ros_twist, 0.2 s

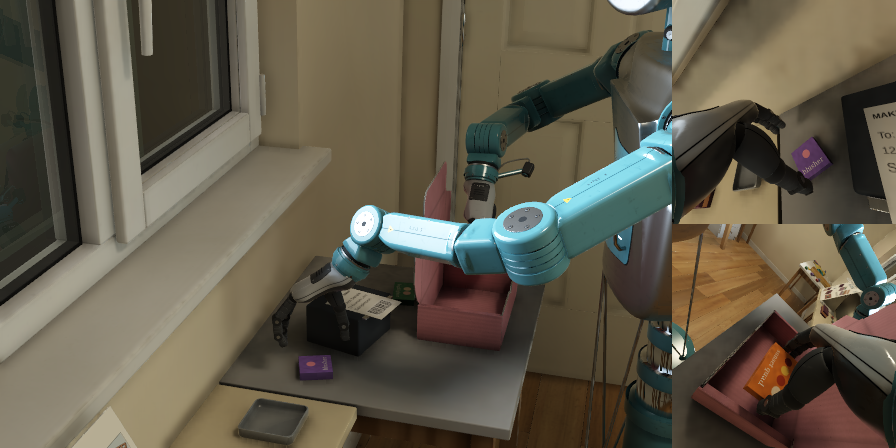R 375 -83 105, 1 2 -100, 21 98 2, 80, tips 15 -1 124, 21 94 125, 4 94 125. L 660 198 73, 0 0 -100, -99 -17 1, 89, tips 15 5 124, 21 -99 125, 4 -99 125. Base. Camera 486 1638 890, 9 -92 -39, -100 -9 0

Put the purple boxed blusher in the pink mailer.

right_twist: {linear: {x: 0.012, y: 0.076, z: -0.027}, angular: {x: -0.10, y: 0.03, z: 0.05}}
right_gripper: {position: 0.065}
right_thumb: {thumb_x: 0.000, thumb_y: 0.000, thumb_z: 0.000}
right_index: {index_x: 0.000, index_y: 0.000, index_z: 0.000}
right_middle: {middle_x: 0.000, middle_y: 0.000, middle_z: 0.000}
left_twist: {linear: {x: 0.001, y: 0.003, z: -0.001}, angular: {x: 0.00, y: 0.00, z: 0.00}}
left_gripper: {position: 0.089}
left_thumb: {thumb_x: 0.000, thumb_y: 0.000, thumb_z: 0.000}
left_index: {index_x: 0.000, index_y: 0.000, index_z: 0.000}
left_middle: {middle_x: 0.000, middle_y: 0.000, middle_z: 0.000}
cmd_vel: {linear: {x: 0.000, y: 0.000}, angular: {z: 0.00}}
